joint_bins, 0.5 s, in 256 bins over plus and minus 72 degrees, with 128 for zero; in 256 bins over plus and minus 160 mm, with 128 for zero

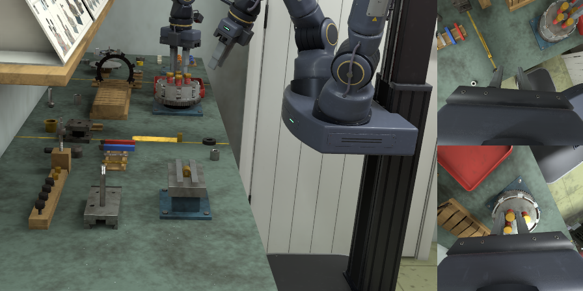R joints -41 46 -27 82 0 63 143, 506 -36 111, 0 0 -100, -84 55 0, 24. L joints -27 0 -29 114 -7 45 -33, 429 238 194, 36 -22 -91, -51 -86 1, 30. Torso joints 503. Base. Camera 606 1759 507, -12 -94 -33, -99 11 7

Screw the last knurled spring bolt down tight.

132 127 134 128 123 128 104 57 128 128 128 128 128 128 128 69 128 128 128 128
